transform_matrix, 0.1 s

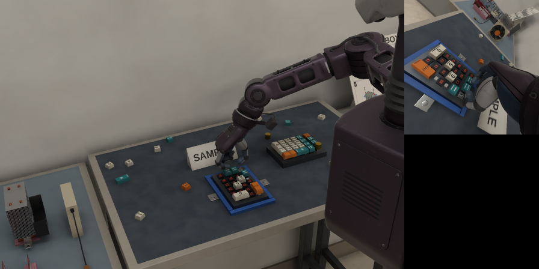R 515 -70 37, -5 -13 -99, 28 95 -14, 11, tips 14 23 91, 14 56 93, 5 36 62, -8 33 56, -18 32 50. Base. Camera -265 585 758, 69 -50 -52, -60 -80 -4
matrix: -0.958 0.283 -0.048 0.515 0.287 0.948 -0.134 -0.070 0.007 -0.142 -0.990 0.037; gripper: 0.011; thumb: 0.014 0.023 0.091; index: 0.014 0.056 0.093; middle: 0.005 0.036 0.062; ring: -0.008 0.033 0.056; little: -0.018 0.032 0.050
base: 0.000 0.000 0.000

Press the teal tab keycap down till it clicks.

matrix: -0.958 0.283 -0.047 0.515 0.287 0.948 -0.137 -0.070 0.006 -0.144 -0.990 0.040; middle: 0.005 0.037 0.061; ring: -0.008 0.033 0.055
